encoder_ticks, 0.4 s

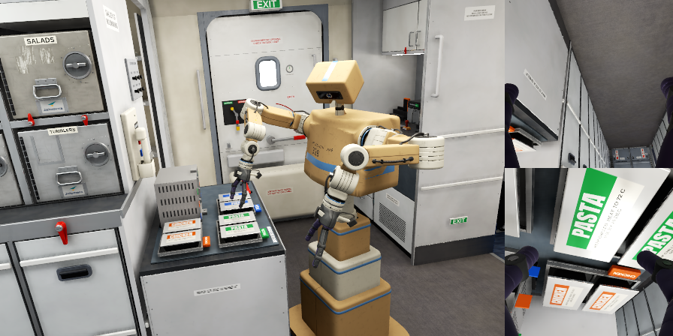R joints 114 6 -115 91 -65 2 86, 484 -105 136, 35 0 -94, 1 100 1, 91, tips 0 -55 146, 0 53 147. L joints 119 70 -114 103 -66 6 10, 446 422 152, 37 -17 -91, 42 91 0, 126, tips 0 75 146, 0 -74 147. Torso joints 517. Base. Camera 951 1217 713, -37 -88 -30, -91 41 -8
3343,2115,744,3082,1304,2065,3022,91,0,-55,146,0,53,147,3401,2840,748,3218,1299,2116,2158,126,0,75,146,0,-74,147,517,0,0,2048

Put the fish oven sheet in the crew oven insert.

3356,2236,737,3204,1381,2032,2824,90,0,-54,146,0,53,147,3401,2841,748,3218,1299,2116,2157,126,0,75,146,0,-74,147,517,0,0,2048
